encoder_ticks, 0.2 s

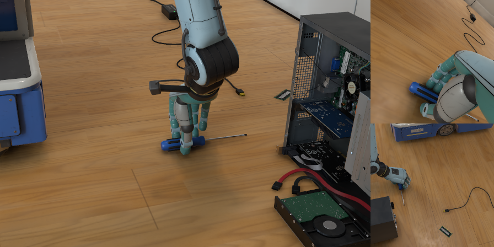R joints -65 104 8 51 54 45 -158, 382 549 20, 0 0 -100, -100 9 0, 31, tips 18 31 148, 25 80 150, 5 80 149, -15 81 145, -33 83 130. Camera 1283 237 573, -83 29 -47, 32 95 3
1306,3227,2145,2633,2661,2558,250,31,18,31,148,25,80,150,5,80,149,-15,81,145,-33,83,130

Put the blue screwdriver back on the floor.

1306,3227,2144,2634,2661,2558,250,27,18,35,148,25,76,150,5,78,150,-15,78,145,-33,79,130
